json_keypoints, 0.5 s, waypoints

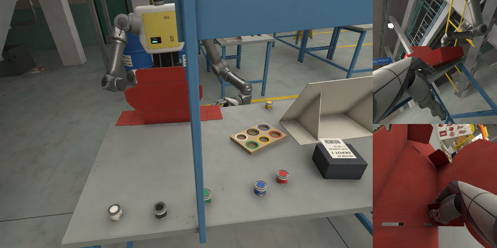R 587 -94 822, 30 -17 -94, 52 86 1, 0, tips 17 42 134, 24 56 136, 6 54 134, -11 52 130. L 456 285 729, 38 -72 -58, -27 51 -82, 104, tips 9 10 133, 25 -112 135, 6 -112 136, -12 -114 131. Base. Camera 1621 50 1409, -84 3 -54, 8 99 -8
{"right": {"points": [551.2, -73.4, 934.5, 581.9, -103.0, 821.9, 592.2, -85.8, 822.0], "thumb": [17.3, 42.5, 133.6], "index": [24.3, 55.9, 135.5], "middle": [5.5, 53.9, 134.1], "ring": [-11.3, 51.9, 130.1]}, "left": {"points": [409.8, 371.6, 797.7, 439.4, 316.5, 678.1, 472.2, 253.3, 779.2], "thumb": [8.8, 10.1, 133.0], "index": [24.6, -112.4, 134.8], "middle": [6.1, -112.4, 135.6], "ring": [-11.8, -113.6, 131.3]}, "base": [0.0, 0.0, 0.000]}

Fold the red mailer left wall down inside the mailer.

{"right": {"points": [552.3, -73.6, 924.8, 582.2, -103.6, 812.1, 592.5, -86.4, 812.0], "thumb": [21.7, 79.1, 113.8], "index": [19.6, 33.1, 123.5], "middle": [5.3, 45.1, 129.2], "ring": [-11.2, 49.2, 128.8]}, "left": {"points": [416.7, 372.6, 825.7, 446.8, 314.5, 710.2, 477.1, 256.6, 803.2], "thumb": [9.8, 3.1, 134.0], "index": [24.7, -105.4, 135.8], "middle": [6.1, -107.5, 135.6], "ring": [-11.8, -108.2, 131.3]}, "base": [0.0, -0.1, 0.000]}
